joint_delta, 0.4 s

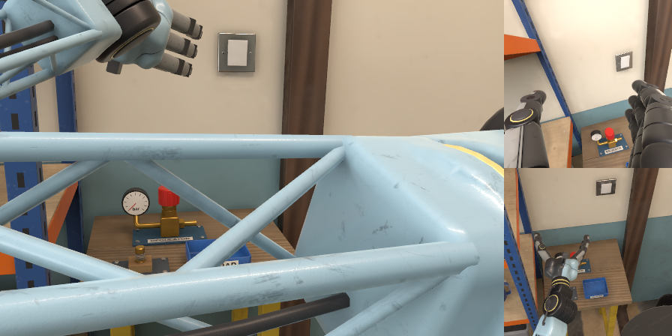R joints -80 88 -107 135 -48 -27 -128, 701 -8 405, 82 -56 -8, -56 -78 -27, 152, tips 0 -89 176, 30 86 179, 0 86 179, -30 86 179. Torso joints 478. Camera -7 376 398, 72 -65 -25, -66 -75 3

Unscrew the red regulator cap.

R499390534505524503632470t500514500i500483500m500483500r500483500
